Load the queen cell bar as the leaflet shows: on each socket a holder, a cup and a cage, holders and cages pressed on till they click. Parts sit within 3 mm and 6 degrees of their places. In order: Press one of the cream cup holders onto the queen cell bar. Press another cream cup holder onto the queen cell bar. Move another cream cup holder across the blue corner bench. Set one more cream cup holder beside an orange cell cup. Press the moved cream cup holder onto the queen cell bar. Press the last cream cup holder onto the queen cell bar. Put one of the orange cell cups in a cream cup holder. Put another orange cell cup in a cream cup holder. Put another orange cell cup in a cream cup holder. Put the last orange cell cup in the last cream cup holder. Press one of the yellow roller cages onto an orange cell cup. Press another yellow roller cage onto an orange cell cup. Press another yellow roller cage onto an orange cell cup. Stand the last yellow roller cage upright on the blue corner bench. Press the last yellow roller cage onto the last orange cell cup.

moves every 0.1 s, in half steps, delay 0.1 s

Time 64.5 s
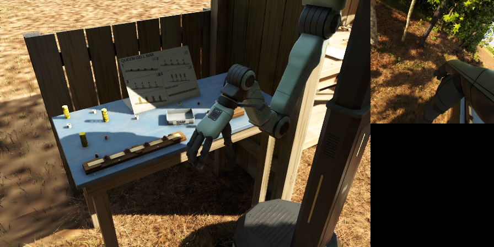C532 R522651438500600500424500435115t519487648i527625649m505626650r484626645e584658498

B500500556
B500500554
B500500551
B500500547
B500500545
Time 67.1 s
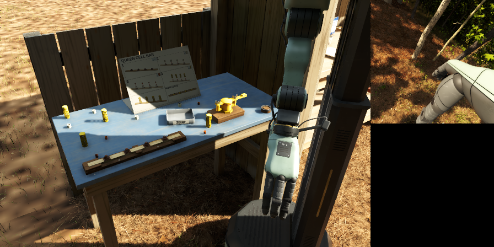C532 R562651396500600500467500406115t519487648i527625649m505626650r484626645e587658479

B507500493
B512500476
B520499465
R486500505 B522499462
B518500470
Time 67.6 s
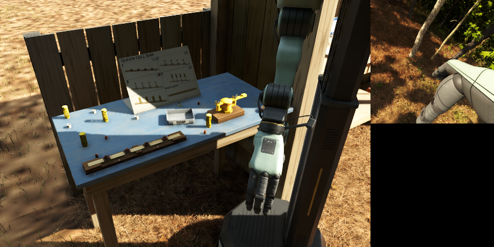C532 R550651400499600500462500407115t519487648i527625649m505626650r484626645e577658483

B510500484
R514498495
hold
hold
hold
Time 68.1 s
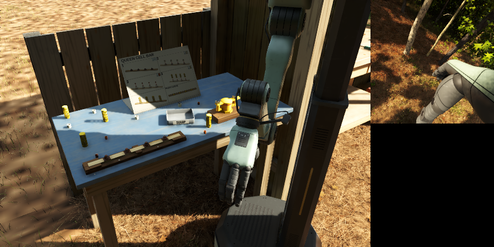C532 R538651406500600500457500410115t519487648i527625649m505626650r484626645e570658487

R497500503
hold
hold
hold
hold
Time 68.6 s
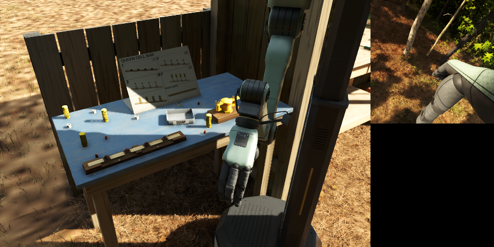C532 R537651406500600500457500410115t519487648i527625649m505626650r484626645e570658487

hold
hold
Ri501500500m501500500r500485501
Ri502500500m502500500r500454492
Ri503500500m502500500r502428461
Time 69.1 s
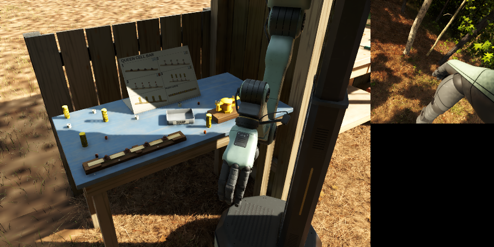C532 R537651406500600500457500410115t519487648i527625649m505626650r484623646e570658487

Rm502500500r503440441
Rr503470448
hold
Rr500499492
Rt500501500i500497501m500499500r500501495
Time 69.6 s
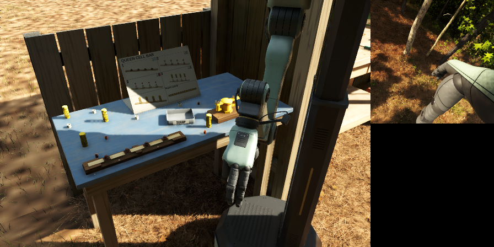C532 R537651407500600500457500410115t520487647i530625649m508626650r487548584e570658487

R490502518500506500500t500504501i500493501m500496500r500501496
R475508541500516500500t500507501i500490501m500492500
R461512566500520500500t500509501i500490500m500490500
R451514584500520500500t500511500i500490499m500489500
R445518592500522500500t500511500i500490500m500489500
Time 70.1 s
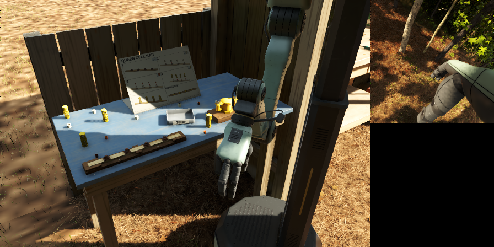C532 R532652415500600500449500414103t520494649i530614650m508618650r487549580e570661492

R445518592501522501500t500511500i501490500m500489500
R445518592503520500500t500511500i501489500m500489500
R445518592503520500500t500511500i500489500m500489500
R443518591501522501500t500511500i500489500m500489500
R443516591501522501500t500510500i500489500m500489500
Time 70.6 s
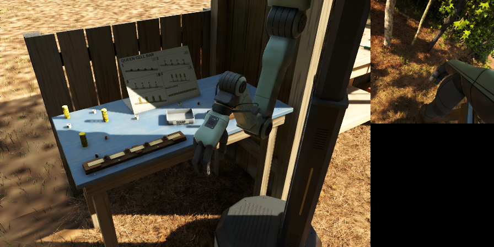C532 R517657440500600499433500426069t520511649i531598650m508601650r487549580e571666507

R445518592503522500500t500510500i500495500m500489500
R446518591503522500500t500509500i500495500m500495500
R445516590501520501500t500503500i500496500m500495500
R443518591501520501500t500503500m500497500
R443518594501522501500t500500499i500499500m500499500
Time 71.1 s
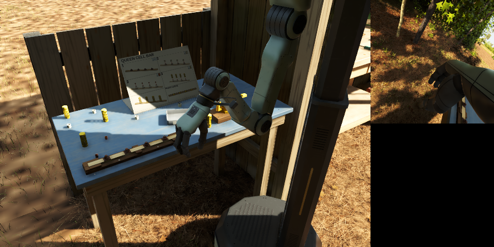C532 R502662466500600499419500441043t520525649i531587650m508588650r487549580e573668518

R445518592501522501500t500511498i499495499m500495499r500500498
R443518591501522501500t500501500i500499500m500499500r500500499
R443516591501520501500t500504500i500497500m500497500
R443516591503520500500t500497501i500502500m500501500r500500501
R443518591503522500500i500502500
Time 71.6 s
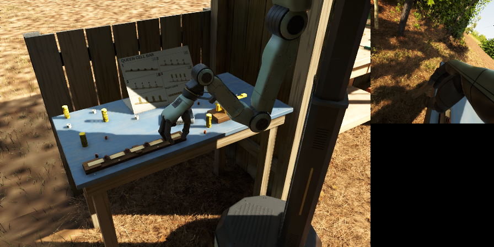C532 R487667491501600499409500459035t520529648i531583650m508584650r487549579e573668524

R442518592503522503500
R445516592503522503500
R445516592501522501500
R442518592501522501500
R442518592503520500500
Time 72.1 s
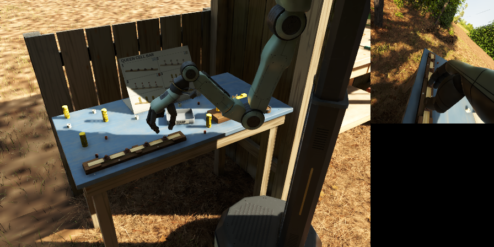C532 R472672517500600499402500478037t520528649i531585650m508584649r487549580e568667529

R442516592503520500500
R443516591501522501500
R443516591503522503500
R442516592503522503500
R442516592501522501500
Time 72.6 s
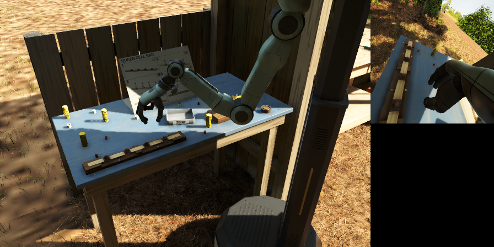C532 R456677542501600499400501498037t520528649i531585650m508584649r487549580e558664535

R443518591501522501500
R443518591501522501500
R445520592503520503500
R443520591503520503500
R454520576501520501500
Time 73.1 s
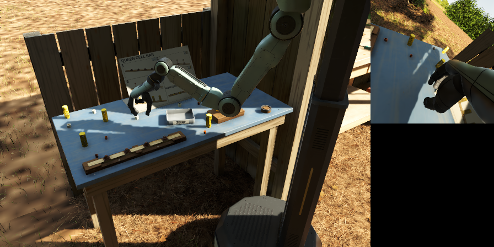C532 R440683571501600499402501520037t520528649i531585650m508584649r487549580e544657545

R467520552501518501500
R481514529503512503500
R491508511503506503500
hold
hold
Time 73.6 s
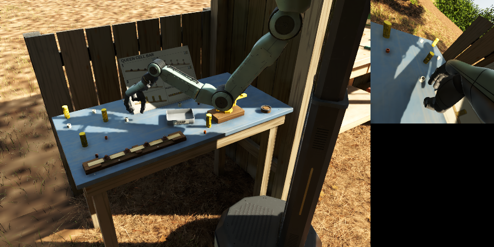C532 R434687581500600499405500531037t520528649i531585650m508584649r487549580e541655548

hold
R473498490500498500500
R449496482500496500500
R447496482500494500500
R455500485
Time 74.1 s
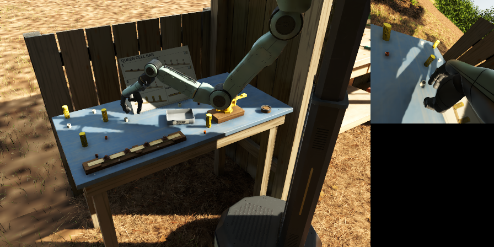C532 R428686579500600499405500530037t520528649i531585650m508584649r487549580e536652548

R473502490501498501500
R492502497501498501500
hold
R499500501
hold
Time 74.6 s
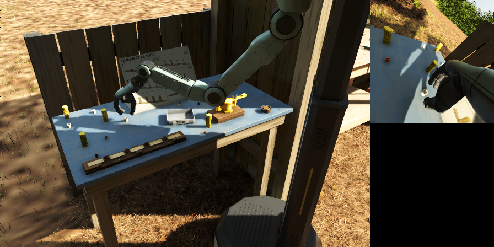C532 R422687577500600500404500527037t520528649i531585650m508584649r487549580e532649548

R500500500
R500500500
R496510499
R492520497
R493528498
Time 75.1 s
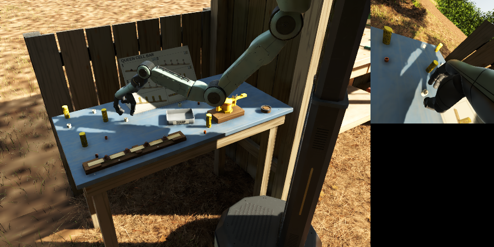C532 R421688577500600500404500527037t520528649i531585650m508584649r487549580e531649548

R496532499
R499530499
R501522499
R501516499
R500510500
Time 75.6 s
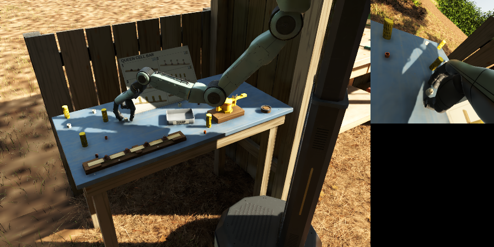C532 R420695576500600500404500527037t520528649i531585650m508584649r487549580e532649547

hold
R500508500
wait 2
R500502500t500504500i500497500m500497500
R500496500t500505500i500495500m500496500
R500496500t500505500
Rt500504500i500495500m500496500
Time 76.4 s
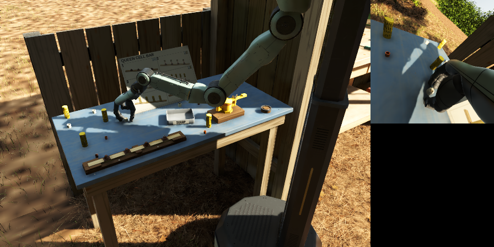C532 R420696576500600500404500527033t520530649i531582650m508582649r487549580e532649547

Rt500504500i500495500m500496500
Rt500504500i500495500m500496500
Rt500504500i500495500m500496500
Rt499504500i500495500m500496500
Rt499504500i500495500m500496500
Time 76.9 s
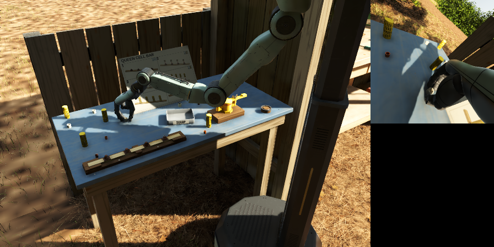C532 R420695576500600500404500527020t520536649i531575650m508576649r487549580e532649547

Rt500504500i500495500m500496500
Rt500504500i500495500m500496500
Rt500499500i500500499m500496500
Ri500501499m500496500
Rt501505499i499497499m500500499
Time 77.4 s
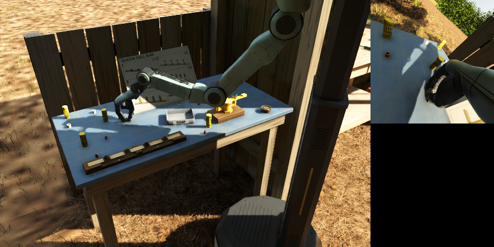C532 R420695576500600500404500527012t519539649i531570650m508571650r487549580e532649547

Rt501511497i499494499m500499499r500500497
Rm500500499r500500496
Rm500497499
Rt501509498i499494499r500500497
Ri499494498m500496498r500500497
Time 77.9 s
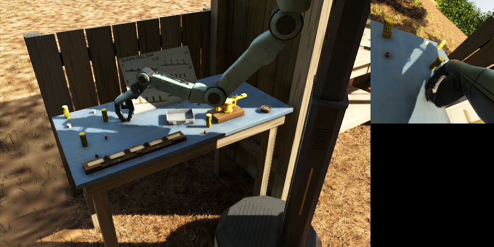C532 R420695576500600500404500527010t519541648i531569650m508571650r487549576e532649547

Rr500500497
R500498497m500496498r500500497
R499484482500498500500t502510497r500501497
R498468460500496500500r500501497
R497464436500492500500t502511497i499494498r500501497
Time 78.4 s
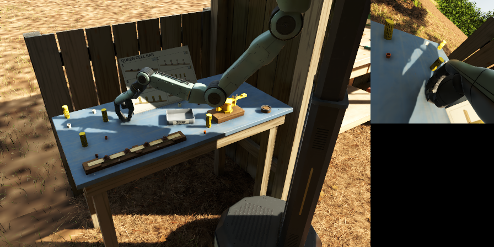C532 R420694575500600500404500527009t519541649i531568650m508571649r487549572e532649547

R494468416500486500500m500495498r500501497
R494474405500484500500t502512496i498493497
R494476405499484499500r500502499
R494478405499484499500i498493498r500501499
R494480405500486500500
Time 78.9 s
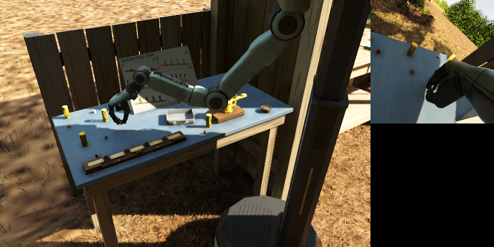C532 R419685552500600500401500515009t519541648i531568650m508571649r487551568e531650539

R494480405500486500500
R494480405499484499500
R494480405499484499500
R494480405499484499500
R494480405499484501500
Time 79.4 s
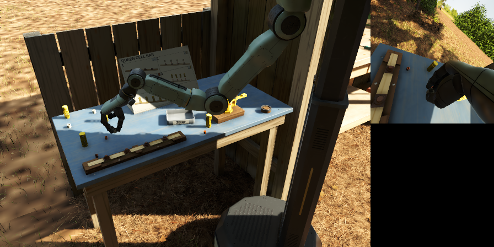C532 R417679523500600501400500499009t519542648i531568650m508571649r487551567e528648527

R496482404499484501500
R496484404500484500500
R494486408499486499500
R496492426499488499500
R497498450499488501500
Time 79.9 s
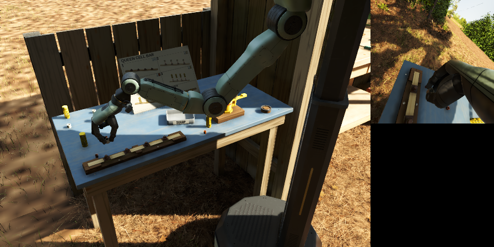C532 R415675499500600500401500486009t519542648i531568650m508571649r487551567e525645520

R499502473499492501500
R500504489
R500504497500498500500
hold
hold
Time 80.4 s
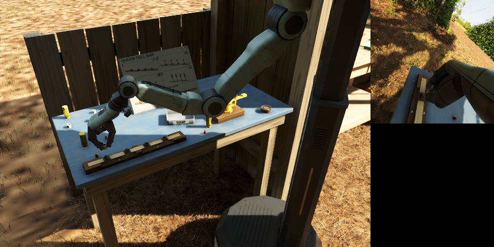C532 R415675492500600500402500479009t519542648i531568650m508571649r487551567e524644517

R500500500
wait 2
R499522501
R499542501
R500542503t502511497i498492497
R501528501499500501500
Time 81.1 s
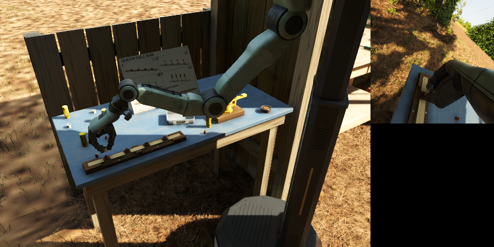C532 R415682492501600500402501479009t519542648i531568650m508571649r487551567e525645517

R500520500
R500514500
R500506500
hold
hold
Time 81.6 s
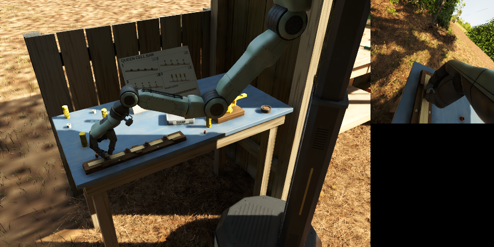C532 R414685492500600500402500479009t520541648i530568650m508570649r487551567e526646518

hold
R501508501t502520494i498489496m499492497r500500501
R500514500t504530488i497484493m499487494
R500516500t504531488i497483493
R500520500m499486494
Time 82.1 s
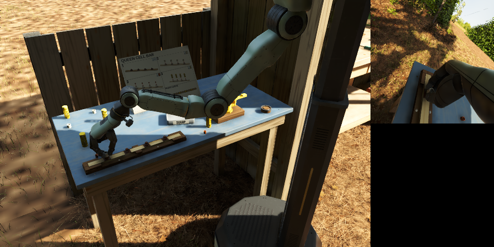C532 R415686492499600500402499479007t520542648i531567650m508570649r487551568e526646518

R501522501t503530488
R501522501r500500499
hold
hold
hold
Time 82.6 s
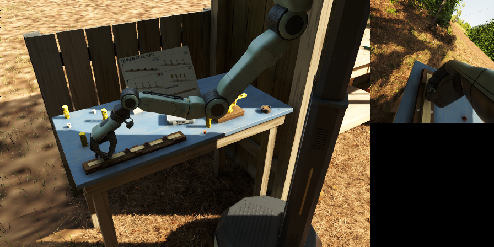C532 R415688492499600500402499479005t520543648i531564649m506570649r487551567e527646518

R499508501t501515495i498494498m501492497
R499502501t500499500i500499500m500499500
R499502501i500501500m500501500
hold
R501502501t500501500m500501500
Rt500500499i500501500m500501500
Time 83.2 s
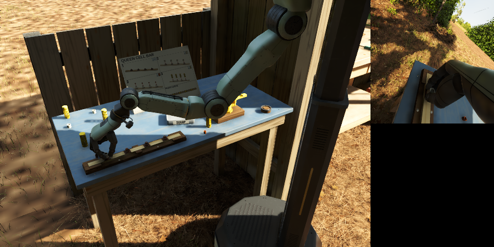C532 R415688492500600500402500479009t520540649i532566649m507572649r487551567e527646518

Rt500496500i500505500m500505500r500500501
Rt500491500i501513500m500510500r500498506
Ri500515500m501511500r500497508
Rt500496500i499510500m501505500r500497508
R500494500i498502500m501500500r500499506
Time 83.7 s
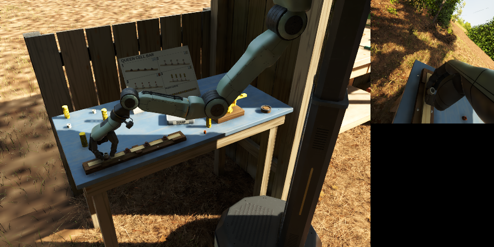C532 R415688492500600500402500479026t520534649i532577649m507581649r487549572e527646518

R503472506t500497500i499502500m501501500r500500504
R510450516t500495500i500504500m501503500r500500503
R525442540500504500500r500500502
R540446564500506500500m500501500
R548462581500508497500
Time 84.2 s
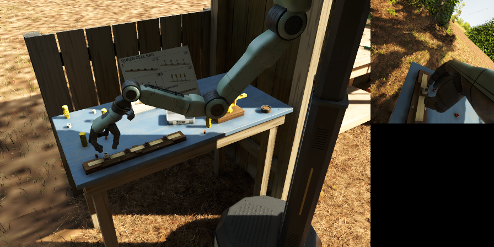C532 R417679496499600500402499480036t519529648i531584649m508585649r487548579e528647519

R551478587500508497500
R552490589500508497500
R554496590500508497500
R554500590501508499500
R554502590501508499500
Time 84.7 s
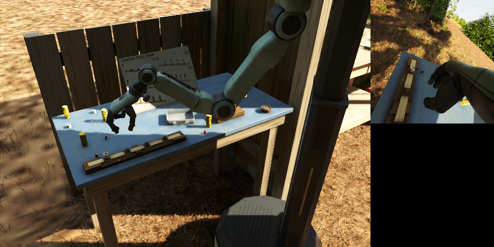C532 R433673522499600499401499489038t519528648i531585649m508585649r487548580e540656530

R554504590500510497500
R554504590500508497500
R555506591501508499500
R554506590501508499500
R555508589501508499500
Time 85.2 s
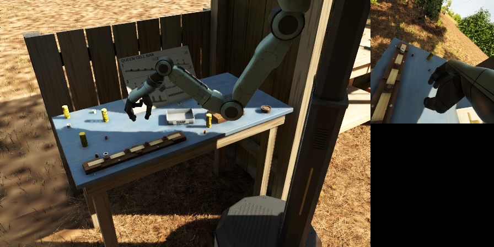C532 R446673544499600500400499496038t519528648i531585649m508585649r487548580e549661537

R554508590501510499500
R554510590501510499500
R554512587500508497500
R552512589500508497500
R552514589500508500500
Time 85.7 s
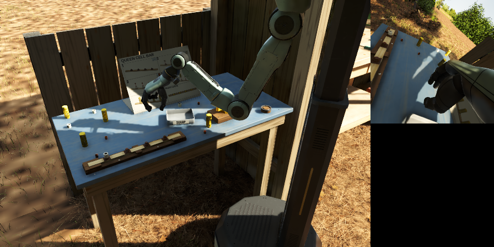C532 R462676569500600500400500504038t519528648i531585649m508585649r487548580e559664543

R554516587500508500500
R554514587501508499500
R554516587501508499500
R552518586501510499500
R552520586501510499500
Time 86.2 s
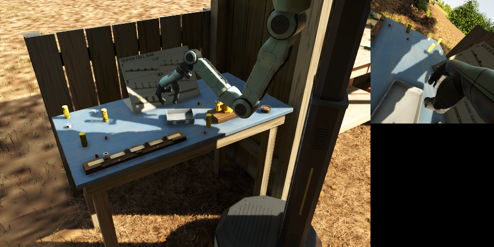C532 R477680593499600499401499512038t519528648i531585649m508585649r487548580e566665548

R550522583501508499500
R539520566501508499500
R525518543501506499500
R512512521
R504508507501502499500
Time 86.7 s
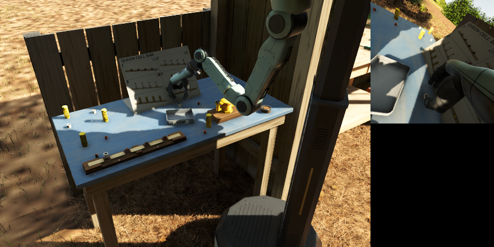C532 R489686613500600499402500519038t519528648i531585649m508585649r487548580e570665553

hold
hold
hold
R501510499t500503500i500499500m500497500
R501520499t500505500i500497500m500496500
